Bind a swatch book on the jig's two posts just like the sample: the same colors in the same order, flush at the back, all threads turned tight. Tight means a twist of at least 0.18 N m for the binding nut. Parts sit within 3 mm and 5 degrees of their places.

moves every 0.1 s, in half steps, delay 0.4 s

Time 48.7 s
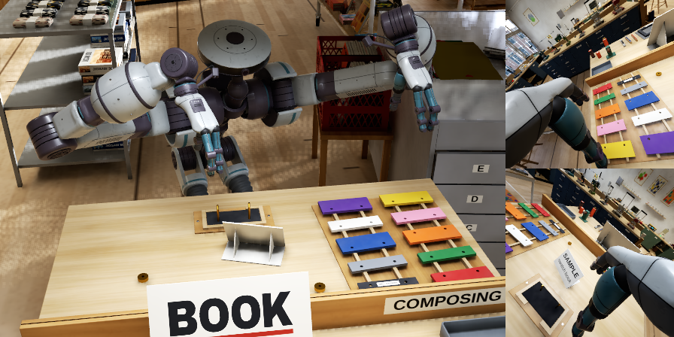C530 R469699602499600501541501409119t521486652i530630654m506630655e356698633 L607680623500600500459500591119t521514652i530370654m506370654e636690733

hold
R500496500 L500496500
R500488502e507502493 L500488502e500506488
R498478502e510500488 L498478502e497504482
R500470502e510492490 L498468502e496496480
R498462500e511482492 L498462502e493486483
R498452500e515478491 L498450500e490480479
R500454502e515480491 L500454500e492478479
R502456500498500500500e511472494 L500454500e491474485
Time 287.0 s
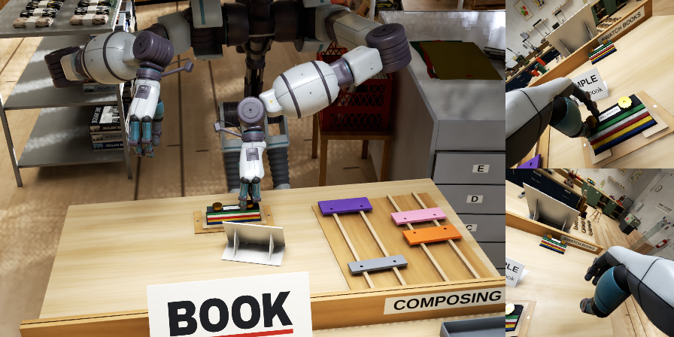C530 R432690601500600500472500404042t521527654i534589655m509589655e354670697 L497739608500600500488500599001t504457653i541426655m509445587e598649671

Lt503485497i500515497
Lt503483497i502516497
Lt499485496i503515496
Lt498484496i503515496
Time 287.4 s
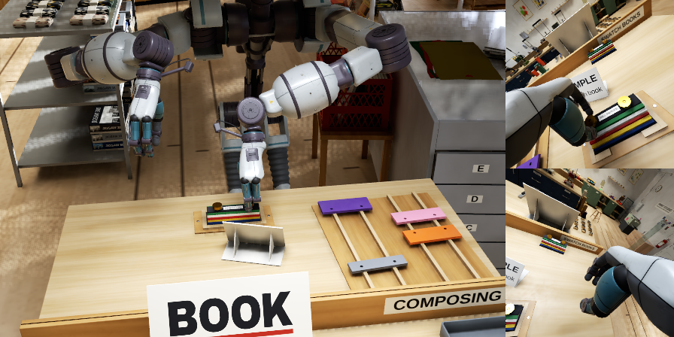C530 R432690601500600500472500404042t521527654i534589655m509589655e354670697 L497739608500600500488500599014t520466653i525418655m509445587e598649671

Lt497484496i504516495
Lt497483496i505516495
Lt497482496i505517495
Lt499481496i504517495
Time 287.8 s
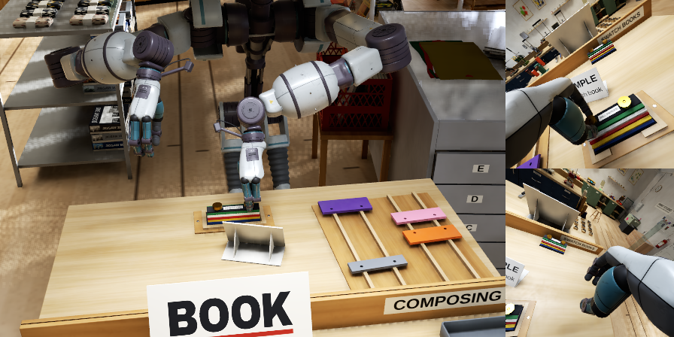C530 R432690601500600500472500404042t521527654i534589655m509589655e354670697 L497739608500600500488500599009t521462653i524422655m509445587e598649671

Lt500480497i502518495
Li500518495
Lt504481497
Lt496499500i504501500
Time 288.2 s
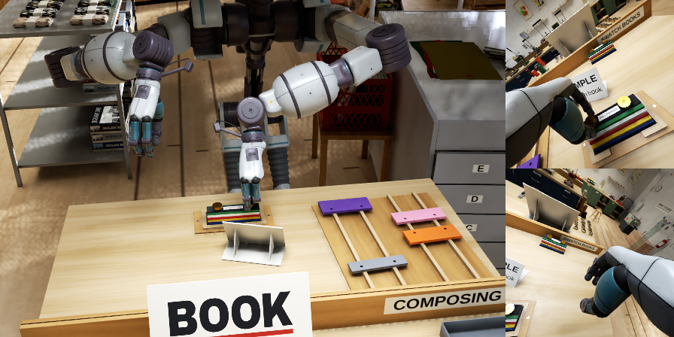C530 R432690601500600500472500404042t521527654i534589655m509589655e354670697 L497739608500600500488500599007t514461653i530423655m509445587e598649671

Lt494501500i505499500
Lt496503500i503498500
Lt503506500i497494500
Lt511509500i489491500
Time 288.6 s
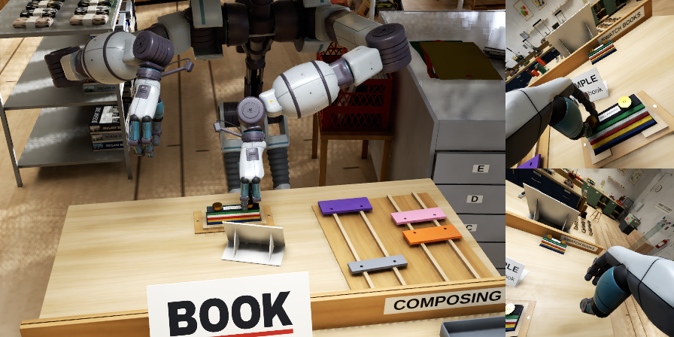C530 R433690601500600500472500404042t521527654i534589655m509589655e354670697 L497739608500600500488500599000t508456653i537427655m509445587e598649671

Lt517509500i485491500
Lt514505499i487496499
Lt508496499i493505499
Lt504488497i499513497
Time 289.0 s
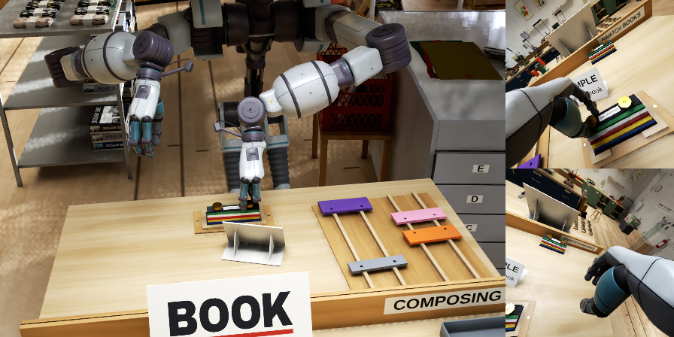C530 R432690601500600500472500404042t521527654i534589655m509589655e354670697 L497739608500600500488500599003t504458653i540425655m509445587e598649671

Lt502483497i501517497
Lt499484496i502516496
Lt498485496i503515496
L500502500t498484496i505515495
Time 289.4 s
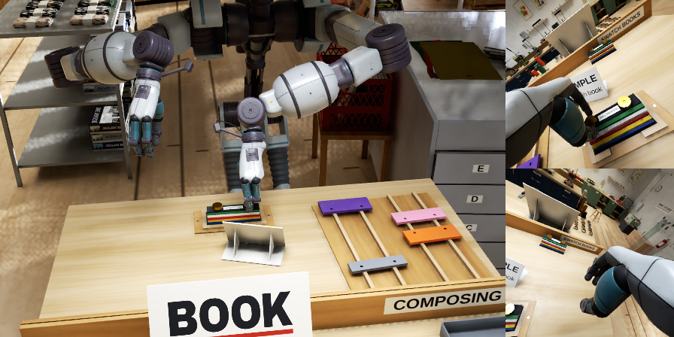C530 R432690601500600500472500404042t521527654i534589655m509589655e354670697 L497739608500600500488500599013t521465653i524418654m509445587e598649671

Lt497483496i505516495
Lt498482496i505516495
Lt498481496i504517495
Lt499480497i503518495
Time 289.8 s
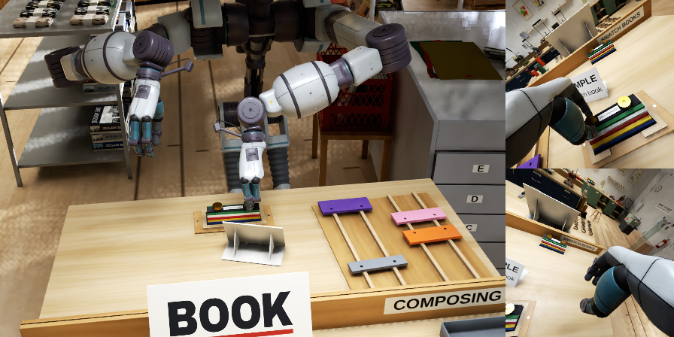C530 R432690601500600500472500404042t521527654i534589655m509589655e354670697 L497739608500600500488500599009t520462653i524422655m509445587e598649671

Li501518495
Lt504481497i499517495
Lt497497500i503503500
Lt495500500i504500500
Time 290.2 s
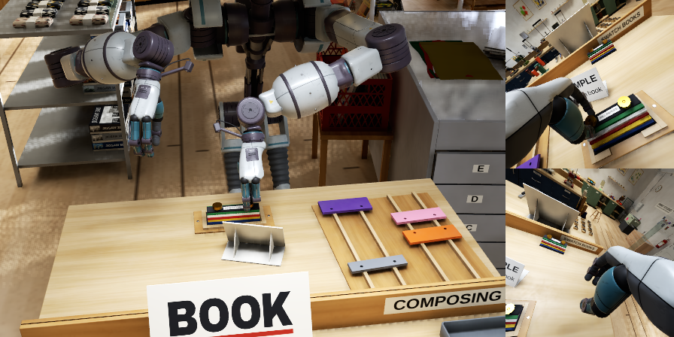C530 R432690601500600500472500404042t521527654i534589655m509589655e354670697 L497739608500600500488500599006t513460653i532423655m509445587e598649671

Lt495502500i504499500
Lt500505500i499495500
Lt508509500i492492500
Lt515510500i486491500
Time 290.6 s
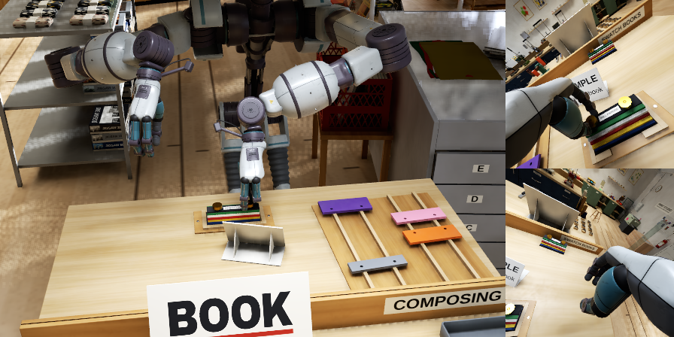C530 R433690601500600500472500404042t521527654i534589655m509589655e354670697 L497739608500600500488500599000t507456653i538427655m509445587e598649671

Lt516508500i486494500
Lt511500499i491501499
Lt506491498i497510498
Lt503484497i501516497
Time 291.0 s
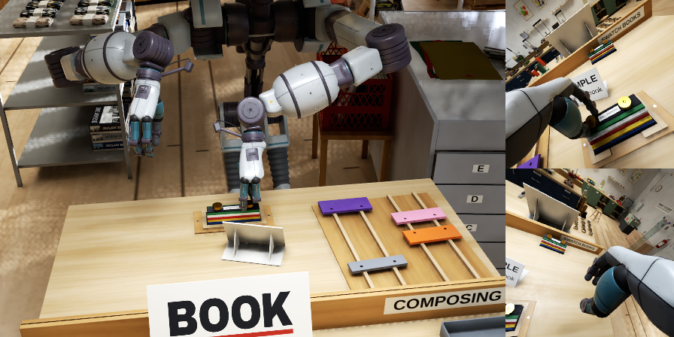C530 R432690601500600500472500404042t521527654i534589655m509589655e354670697 L497739608500600500488500599005t506459653i538423655m509445587e598649671

Lt498484496i502516496
Lt498484496
Lt497484496i503515496
Lt497483496i504516495
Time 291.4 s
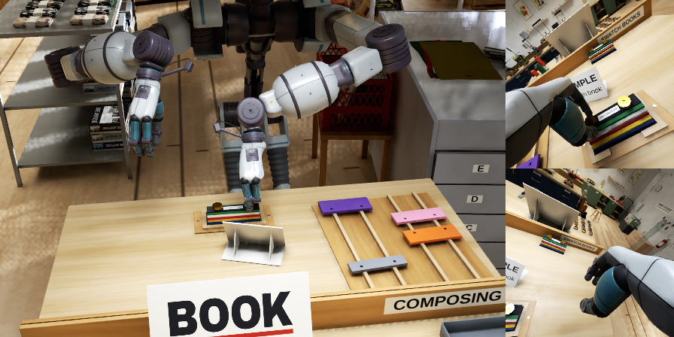C530 R432690601500600500472500404042t521527654i534589655m509589655e354670697 L497740608500600500488500599011t522464653i524420654m509445587e598649671

Lt497482496i505516495
Lt498481496i505517495
Lt499481496i504518495
Lt500480497i502518495
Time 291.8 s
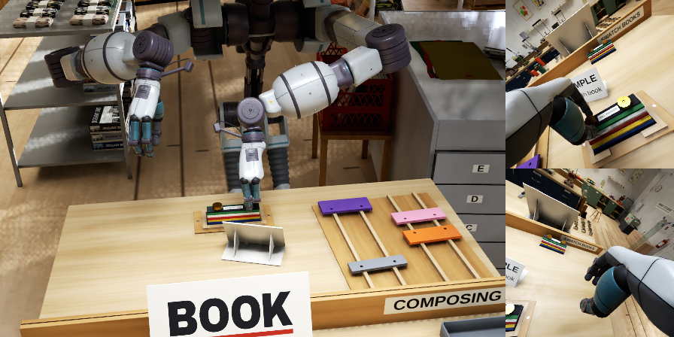C530 R432690601500600500472500404042t521527654i534589655m509589655e354670697 L497739608500600500488500599009t520462653i525422654m509445587e598649671

Li500518495
Lt496496500i503504500
Lt495499500i504501500
Lt495501499i505499499
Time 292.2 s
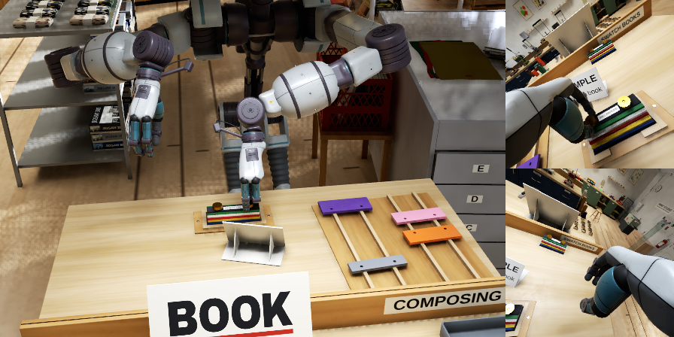C530 R432690601500600500472500404042t521527654i534589655m509589655e354670697 L497739608500600500488500599005t512460653i533424655m509445587e598649671

Lt498503499i502497499
Lt505507500i495493500
Lt512509500i487491500
L500502500t516508500i484492500
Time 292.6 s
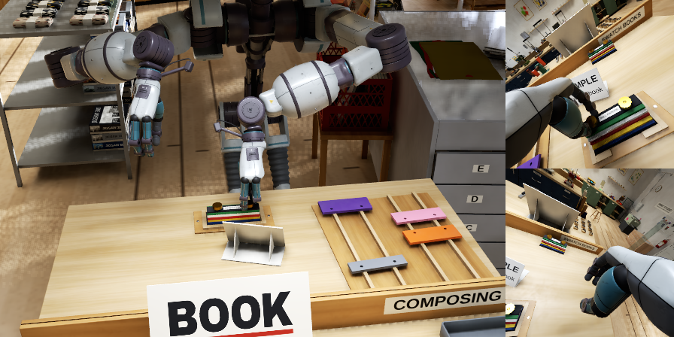C530 R433690601500600500472500404042t521527654i534589655m509589655e354670697 L497739608500600500488500599000t506456653i539427655m509445587e598649671

Lt513503500i489498500
Lt508495499i495507499
Lt504486497i500514497
Lt502483496i501517496
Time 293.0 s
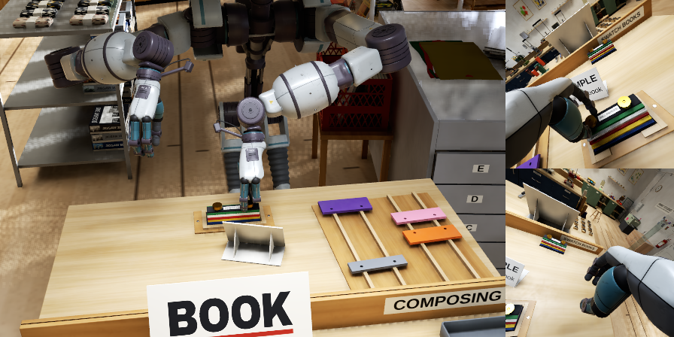C530 R432690601500600500472500404042t521527654i534589655m509589655e354670697 L497739608500600500488500599009t509462653i535420655m509445587e598649671

Lt498484496i502515496
Li503515496
Lt497484496i504515496
Lt497483496i505516495
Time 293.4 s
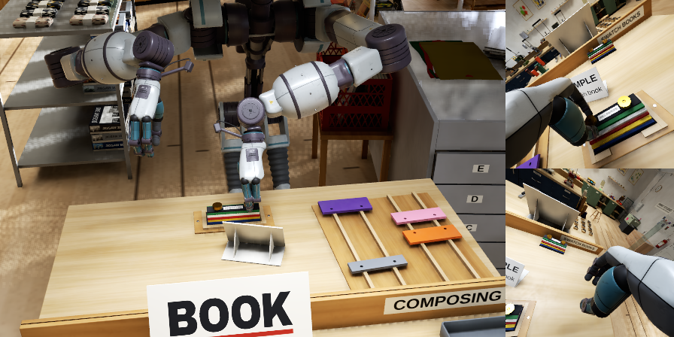C530 R432690601500600500472500404042t521527654i534589655m509589655e354670697 L497740608500600500488500599010t522463653i524421654m509445587e598649671

Lt497482496i505516495
Lt498481497i504517496
Lt500480497i503517496
Lt501480497i501518495
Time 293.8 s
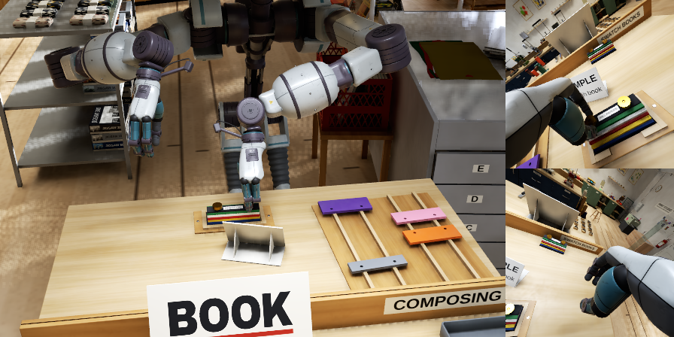C530 R432690601500600500472500404042t521527654i534589655m509589655e354670697 L497740608500600500488500599009t519462653i525422654m509445587e598649671

hold
Lt496497499i504502499
Lt494500500i505499500
Lt495502500i504498500
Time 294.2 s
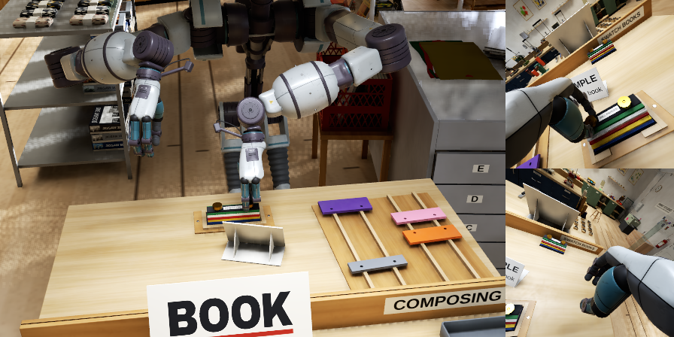C530 R432690601500600500472500404042t521527654i534589655m509589655e354670697 L497739608500600500488500599004t511459653i534425655m509445587e598649671

Lt501505500i498495500
Lt510509500i491492500
Lt515510500i485491500
Lt515506500i486495500
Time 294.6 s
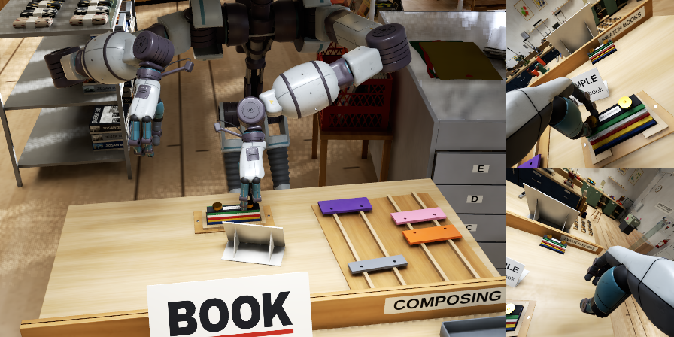C530 R433690601500600500472500404042t521527654i534589655m509589655e354670697 L497739608500600500488500599000t506456653i540427655m509445587e598649671

Lt510498499i492502499
Lt505489498i498511498
Lt503484496i501517496
Lt499484496i502516496
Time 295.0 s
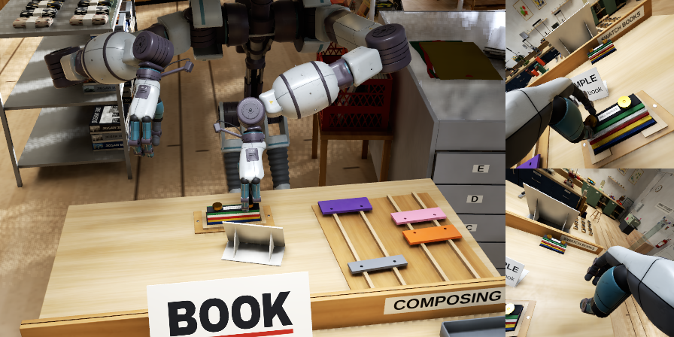C530 R432690601500600500472500404042t521527654i534589655m509589655e354670697 L497740608500600500488500599011t513464654i532419655m509445587e598649671

Lt498485496
Lt498484496i504515496
Lt498483496i505515496
Lt497482496i505516495
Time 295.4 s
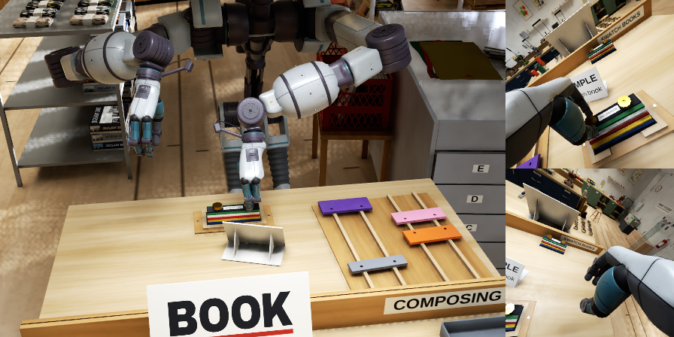C530 R432690601500600500472500404042t521527654i534589655m509589655e354670697 L497740608500600500488500599009t522463653i524421654m509445587e598649671

Lt498481496i504517495
Lt499480496i503517495
Lt501480497i502518496
Lt502480497
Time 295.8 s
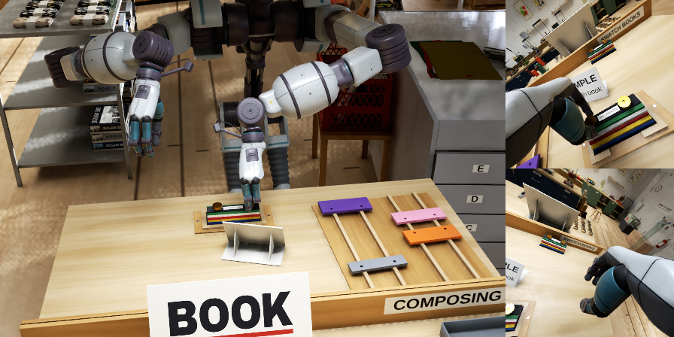C530 R432690601500600500472500404042t521527654i534589655m509589655e354670697 L497740608500600500488500599008t518462653i527422654m509445587e598649671

Lt505486498i499513496
Lt501492499i500507497
Lt496499499i504500499
Lt494501499i504498499
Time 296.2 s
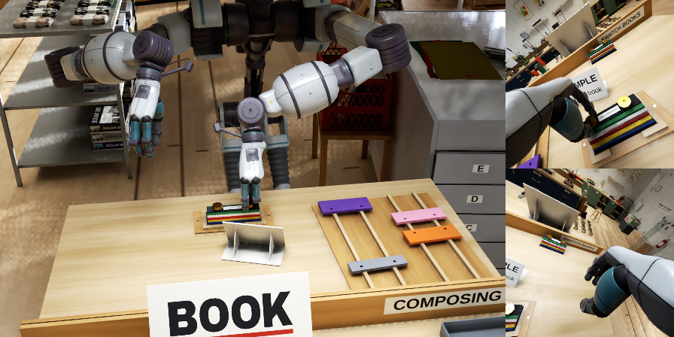C530 R432690601500600500472500404042t521527654i534589655m509589655e354670697 L497739608500600500488500599003t510458653i535425655m509445587e598649671

Lt499504499i500495500
Lt507508500i492492500
Lt514510500i486491500
Lt515508500i485494500
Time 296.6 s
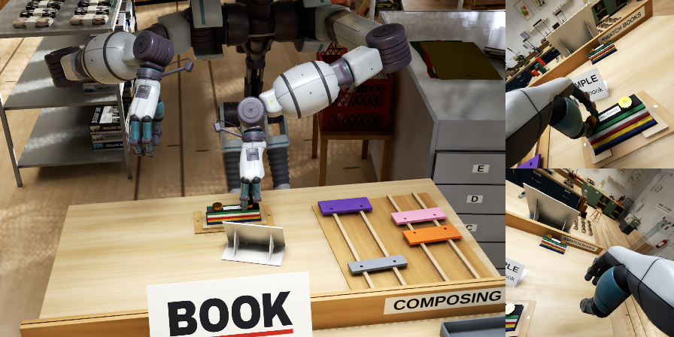C530 R433690601500600500472500404042t521527654i534589655m509589655e354670697 L497739608500600500488500599000t507457654i539427655m509445587e598649671

Lt499499500i501501500m500500501
Lt503501501i496500501m500501505
Lt503501500i496500500m500501506
Lt506496500i493498500
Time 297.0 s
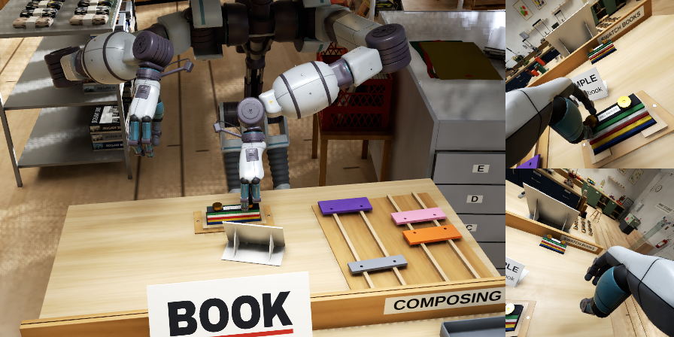C530 R432690601500600500472500404042t521527654i534589655m509589655e354670697 L497740608500600500488500599011t512463653i533419654m509445587e598649671

Lt503493500i498502500
Lt501495500i500504500
Lt501501500
Li500505500
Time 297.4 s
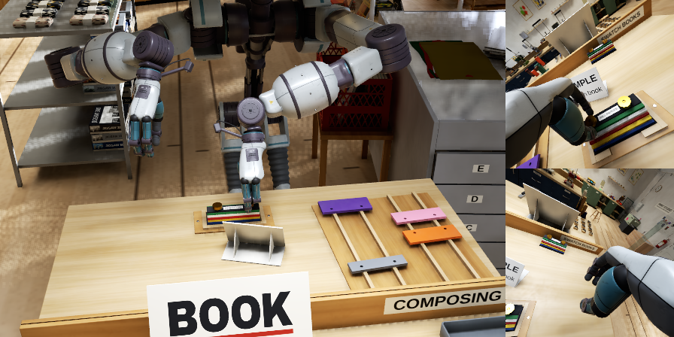C530 R432690601500600500472500404042t521527654i534589655m509589655e354670697 L497740608500600500488500599014t518466654i526417655m509446591e598649671

Lt501493498i500504499m500500499
Lt501486497i501507498m500500496
Lt502482496i502511497
Lm500500496
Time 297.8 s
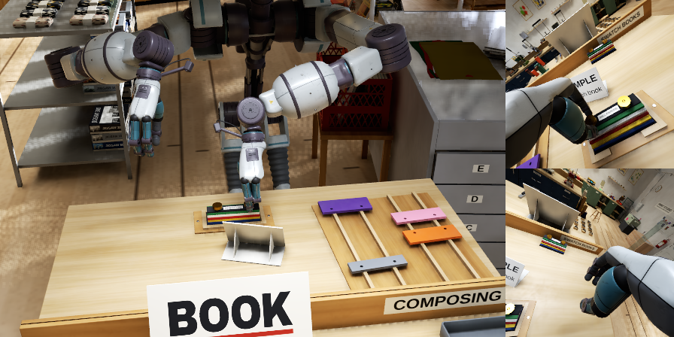C530 R432690601500600500472500404042t521527654i534589655m509589655e354670697 L497739608500600500488500599010t521463654i523419655m509446593e598649671

Lt502485496m500500496
Lt501486496i501512496m500500496
Lm500500496
hold
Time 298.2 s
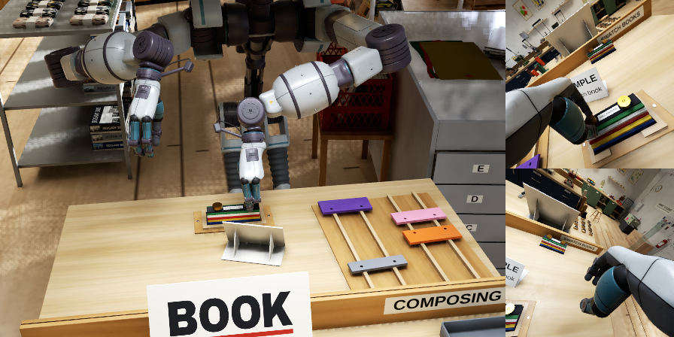C530 R432690601500600500472500404042t521527654i534589655m509589655e354670697 L497740608500600500488500599008t521462653i524421655m509446590e598649671

Lt502486496m500500496
hold
Lm500500496
hold
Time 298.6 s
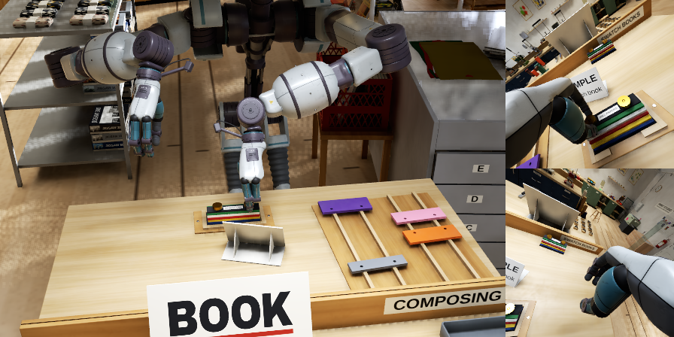C530 R432690601500600500472500404042t521527654i534589655m509589655e354670697 L497740608500600500488500599008t521461653i523420654m509445585e598649671

Lm500499498
hold
hold
hold
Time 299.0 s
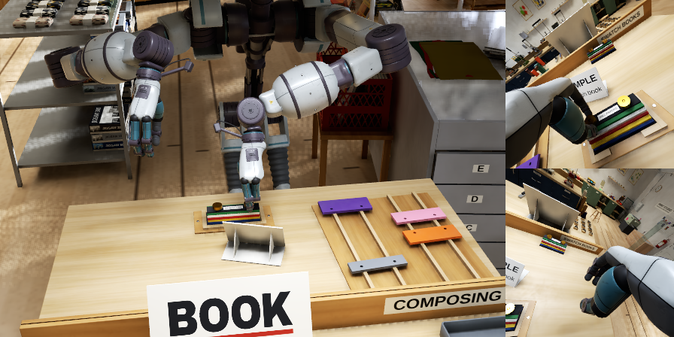C530 R432690601500600500472500404042t521527654i534589655m509589655e354670697 L497740608500600500488500599008t521461653i523420654m509445581e598649671

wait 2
Lt501492498i501508498m500500501
Lt500503500i500497500m500500503
Lt500505500i501495500m500500504
Li500495500
Lm500500503
hold
Lt500499500i500501500m500500502
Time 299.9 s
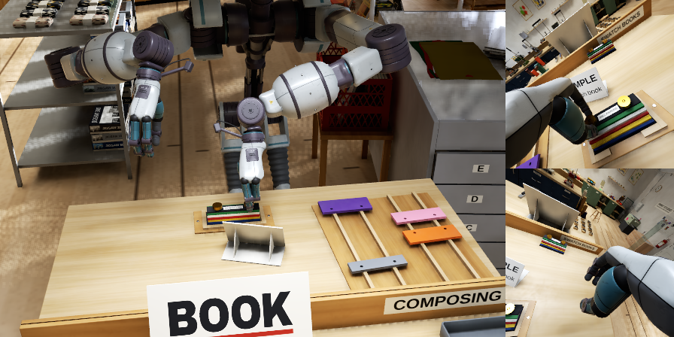C530 R432690601500600500472500404042t521527654i534589655m509589655e354670697 L497740608500600500488500599010t521463653i523420654m509445580e598649671

Lt501494499i501506499m500500502
Lt501487498i501513498
Lt502482497i502517497
Lt498483496i502515496m500500501
Li503515496
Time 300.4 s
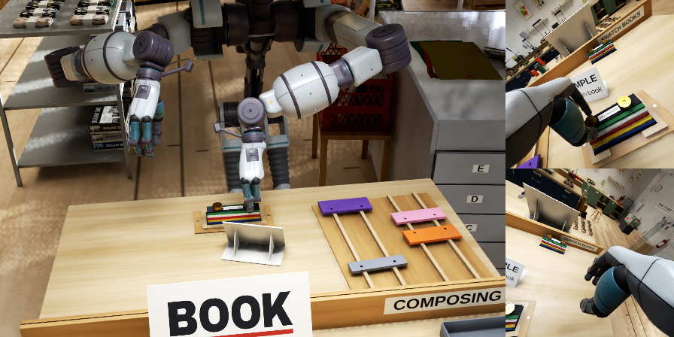C530 R432690601500600500472500404042t521527654i534589655m509589655e354670697 L497740608500600500488500599016t520466653i523415654m509445585e598649671

Lt498483496i504515496
Lt498482496i505515496m500500501
Lt498481496i505516495
Lt498480496i504516495
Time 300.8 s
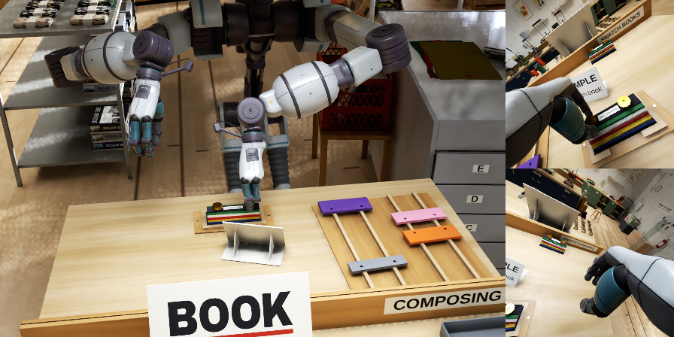C530 R432690601500600500472500404042t521527654i534589655m509589655e354670697 L497739608500600500488500599009t520462654i524421654m509445586e598649671

Lt500480497i503517495
Lt501480497i501517495
Lt503481497i499517495
Lt496496499i503503500
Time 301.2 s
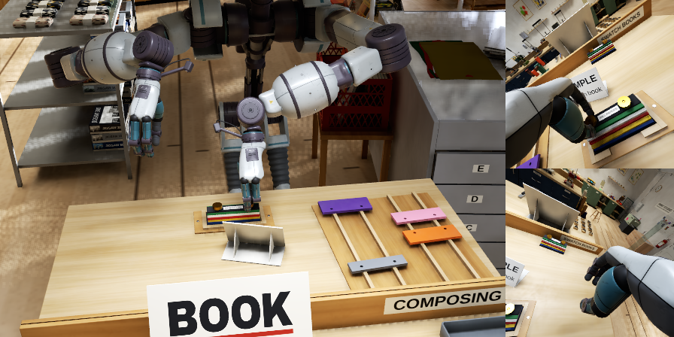C530 R432690601500600500472500404042t521527654i534589655m509589655e354670697 L497739608500600500488500599007t514460654i530422655m509445587e598649671

Lt494499499i505500500
Lt494500499
Lt499504500i500496500
Lt506508500i493492500
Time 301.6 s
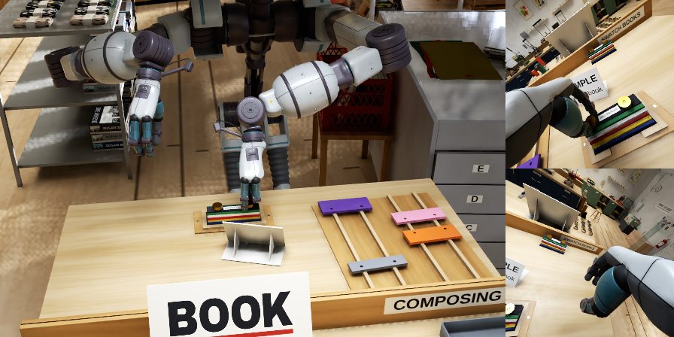C530 R432690601500600500472500404042t521527654i534589655m509589655e354670697 L497739608500600500488500599000t508456654i536426654m509445587e598649671

Lt514510500i487490500
Lt516509500i485493500
Lt512502500i490500500
Lt506492498i496509498
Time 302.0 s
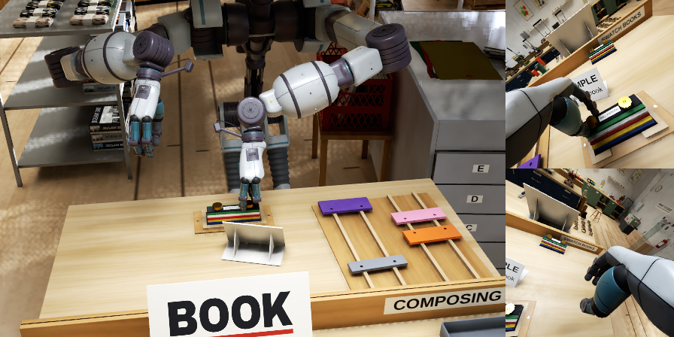C530 R432690601500600500472500404042t521527654i534589655m509589655e354670697 L497739608500600500488500599000t503456653i540426654m509445587e598649671

Lt503484497i500515497
L500500500t499483496i502516496
hold
Lt499484496i504515496
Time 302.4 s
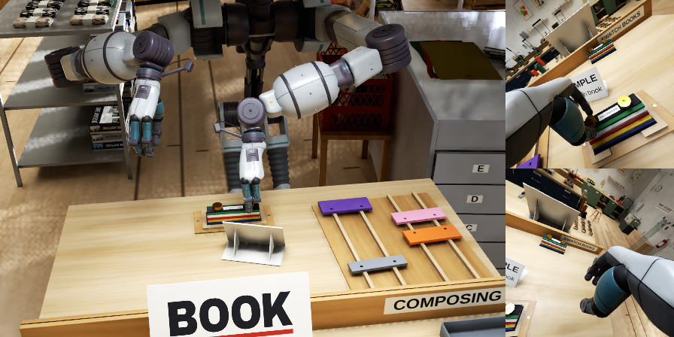C530 R432690601500600500472500404042t521527654i534589655m509589655e354670697 L497740608500600500488500599014t519465653i525417655m509445587e598649671

Lt498483496i504515496
Lt498482496i505516495
Lt498481496i504516495
Lt499480497i504517496
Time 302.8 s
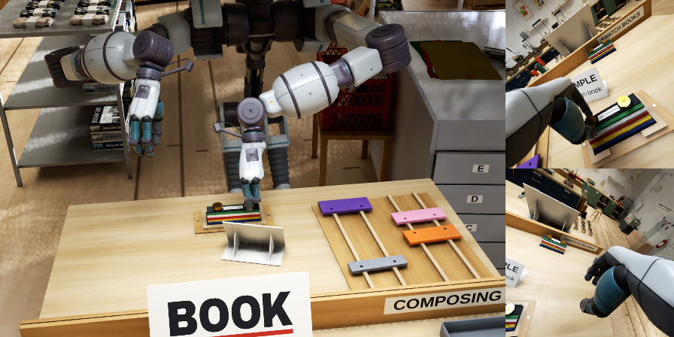C530 R432690601500600500472500404042t521527654i534589655m509589655e354670697 L497740608500600500488500599008t519462653i524421654m509445587e598649671

Lt500480497i502517495
Lt502480497i501518495
Lt495495499i504504499
Lt494497499i504502499
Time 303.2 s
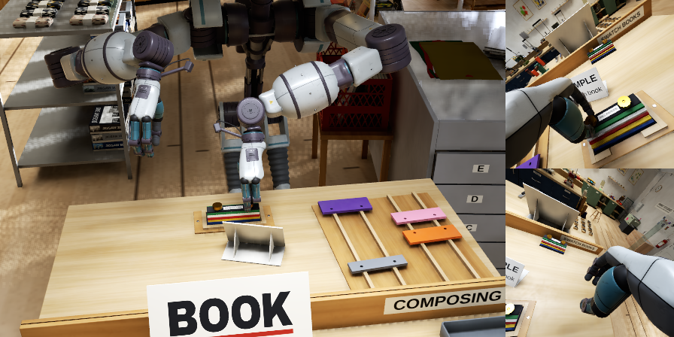C530 R432690601500600500472500404042t521527654i534589655m509589655e354670697 L497740608500600500488500599006t513460653i530423654m509445587e598649671

Lt494499499i505500500
Lt497502500i502498500
Lt503506500i496494500
Lt511510500i489491500
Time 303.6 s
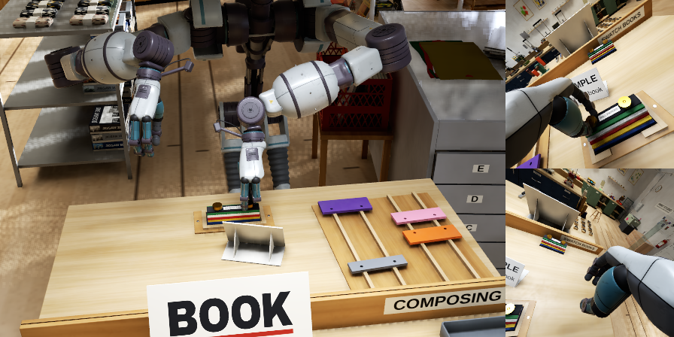C530 R432690601500600500472500404042t521527654i534589655m509589655e354670697 L497739608500600500488500599000t508456654i537426655m509445587e598649671

Lt516510500i485491500
Lt514506500i488496500
Lt508496499i493505499
Lt504487497i499513497
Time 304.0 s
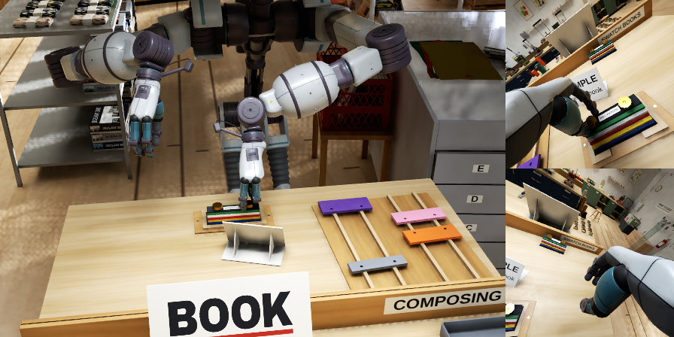C530 R432690601500600500472500404042t521527654i534589655m509589655e354670697 L497739608500600500488500599001t503456653i540425654m509445587e598649671

Lt503482496i501516496
Lt499484496i502515496
Lt499484496i503515496
Lt498483496i504515496
